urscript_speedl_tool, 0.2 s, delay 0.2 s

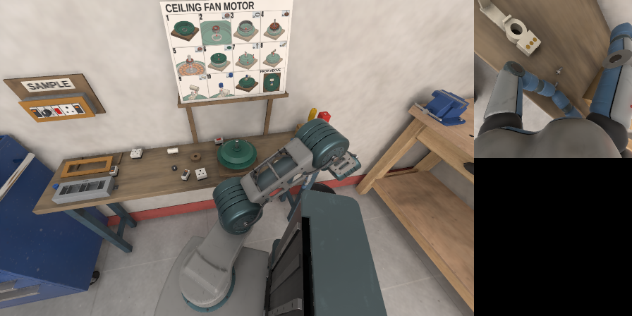R 303 705 607, -19 77 61, 95 0 30, 0, tips 0 -9 128, 118 0 143, 0 11 128, -118 0 143. Base. Head -78 48. Camera 706, 0 74 67, 100 0 0

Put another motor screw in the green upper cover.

speedl(in_tool([0.067, -0.031, -0.068, 0.04, 0.02, -0.60]), a=5)
rq_move(255)
set_thumb([0.000, 0.000, 0.000])
set_index([0.000, 0.000, 0.000])
set_middle([0.000, 0.000, 0.000])
set_ring([0.000, 0.000, 0.000])
set_base([0.000, 0.000, 0.00])
set_head([0.00, 0.00])
